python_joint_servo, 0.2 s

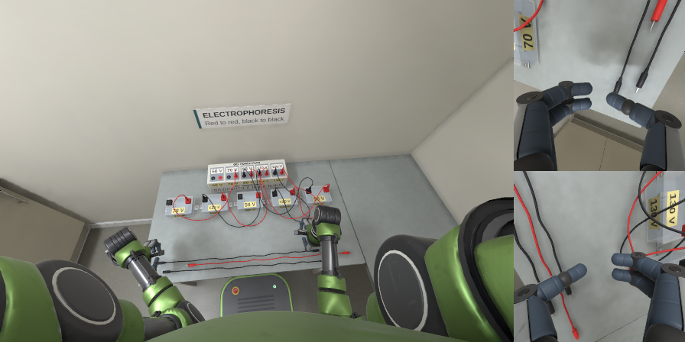R joints 14 -21 109 6 -111 -10, 326 -240 900, 33 13 -93, 94 -12 32, 31, tips 0 -25 130, 12 23 131, -12 23 131. L joints 43 -13 103 -11 -111 -41, 295 406 900, 30 -5 -95, -95 -12 -29, 18, tips 0 18 130, 12 -17 131, -12 -17 131. Torso joints 802. Base. Camera 101 -6 1795, 55 -5 -84, -9 -100 0
right.servo_j([0.238, -0.358, 1.898, 0.100, -1.933, -0.178])
right.gripper.move(0.031)
right.move_thumb(0.000, -0.025, 0.130)
right.move_index(0.012, 0.023, 0.131)
right.move_middle(-0.012, 0.023, 0.131)
left.servo_j([0.758, -0.224, 1.801, -0.197, -1.939, -0.711])
left.gripper.move(0.018)
left.move_thumb(0.000, 0.018, 0.130)
left.move_index(0.012, -0.017, 0.131)
left.move_middle(-0.012, -0.017, 0.131)
torso.move(0.802)
base.move(0.000, 0.000, 0.000)

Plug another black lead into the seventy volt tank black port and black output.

right.servo_j([0.299, -0.354, 1.858, -0.113, -1.956, -0.291])
right.gripper.move(0.023)
right.move_thumb(0.000, -0.020, 0.130)
right.move_index(0.012, 0.018, 0.131)
right.move_middle(-0.012, 0.018, 0.131)
left.servo_j([0.685, -0.210, 1.735, -0.355, -1.944, -0.745])
left.move_index(0.012, -0.017, 0.130)
